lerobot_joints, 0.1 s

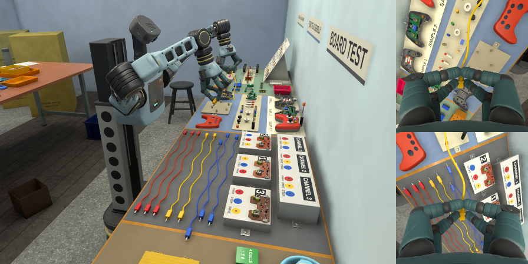R joints 142 53 -106 106 -66 93 -106, 448 -210 207, 31 5 -95, 88 -39 27, 0, tips 19 -4 109, 19 8 109, -19 13 129, -19 -11 130. L joints 141 51 -105 102 -63 94 -106, 451 206 208, 26 -8 -96, -89 -41 -20, 0, tips 19 4 109, 19 -8 109, -19 -14 130, -19 10 130. Torso joints 482. Base. Camera 607 -1222 539, -21 88 -43, 97 22 -1
{"right_j1.pos": 142.5, "right_j2.pos": 53.4, "right_j3.pos": -106.4, "right_j4.pos": 106.0, "right_j5.pos": -65.7, "right_j6.pos": 93.3, "right_j7.pos": -106.1, "right_grip.pos": 0, "right_thumb_x.pos": 18.6, "right_thumb_y.pos": -4.2, "right_thumb_z.pos": 109.3, "right_index_x.pos": 18.6, "right_index_y.pos": 8.2, "right_index_z.pos": 109.1, "right_middle_x.pos": -18.6, "right_middle_y.pos": 12.7, "right_middle_z.pos": 129.2, "right_ring_x.pos": -18.6, "right_ring_y.pos": -10.9, "right_ring_z.pos": 129.7, "left_j1.pos": 140.6, "left_j2.pos": 51.4, "left_j3.pos": -105.4, "left_j4.pos": 102.3, "left_j5.pos": -63.3, "left_j6.pos": 94.4, "left_j7.pos": -105.6, "left_grip.pos": 0, "left_thumb_x.pos": 18.6, "left_thumb_y.pos": 4.2, "left_thumb_z.pos": 109.2, "left_index_x.pos": 18.6, "left_index_y.pos": -8.2, "left_index_z.pos": 109.3, "left_middle_x.pos": -18.6, "left_middle_y.pos": -13.6, "left_middle_z.pos": 130.0, "left_ring_x.pos": -18.6, "left_ring_y.pos": 10.1, "left_ring_z.pos": 129.9, "t1.pos": 482.4, "forward.pos": 0.0, "left.pos": 0.0, "turn_left.pos": 0.0}

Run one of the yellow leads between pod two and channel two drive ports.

{"right_j1.pos": 142.5, "right_j2.pos": 53.3, "right_j3.pos": -106.4, "right_j4.pos": 106.0, "right_j5.pos": -65.7, "right_j6.pos": 93.3, "right_j7.pos": -106.1, "right_grip.pos": 0, "right_thumb_x.pos": 18.6, "right_thumb_y.pos": -3.1, "right_thumb_z.pos": 107.6, "right_index_x.pos": 18.6, "right_index_y.pos": 5.2, "right_index_z.pos": 107.3, "right_middle_x.pos": -18.6, "right_middle_y.pos": 3.4, "right_middle_z.pos": 125.2, "right_ring_x.pos": -18.6, "right_ring_y.pos": -1.1, "right_ring_z.pos": 125.0, "left_j1.pos": 140.6, "left_j2.pos": 51.4, "left_j3.pos": -105.5, "left_j4.pos": 102.3, "left_j5.pos": -63.3, "left_j6.pos": 94.4, "left_j7.pos": -105.6, "left_grip.pos": 0, "left_thumb_x.pos": 18.6, "left_thumb_y.pos": 3.2, "left_thumb_z.pos": 107.9, "left_index_x.pos": 18.6, "left_index_y.pos": -5.5, "left_index_z.pos": 107.7, "left_middle_x.pos": -18.6, "left_middle_y.pos": -4.4, "left_middle_z.pos": 126.8, "left_ring_x.pos": -18.6, "left_ring_y.pos": 1.5, "left_ring_z.pos": 126.9, "t1.pos": 482.4, "forward.pos": -0.4, "left.pos": -62.9, "turn_left.pos": 0.0}
